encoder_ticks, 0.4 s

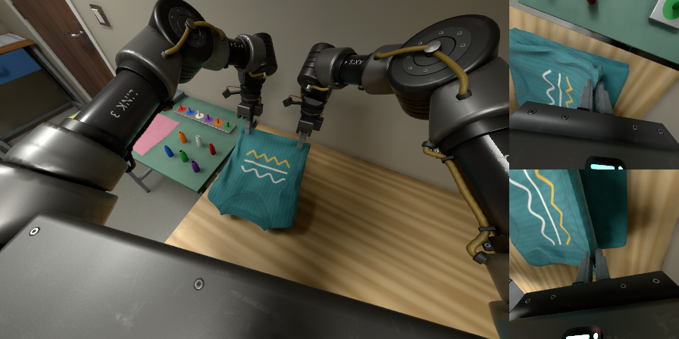R joints 105 -11 -135 55 -59 48 78, 600 -32 956, -17 3 -98, 97 -15 -17, 7. L joints 104 1 -138 54 -67 46 -136, 627 173 954, -18 3 -98, 97 -14 -19, 7. Torso joints 743. Base. Head 14 54. Camera 121 19 1429, 56 14 -81, 25 -97 0
3246,1928,516,2675,1379,2596,2940,7,3235,2054,482,2662,1291,2572,499,7,743,0,0,2048,2212,2667

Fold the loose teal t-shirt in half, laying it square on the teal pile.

3191,1896,455,2580,1409,2619,2912,5,3174,2020,450,2559,1312,2582,473,5,743,0,0,2048,2211,2667
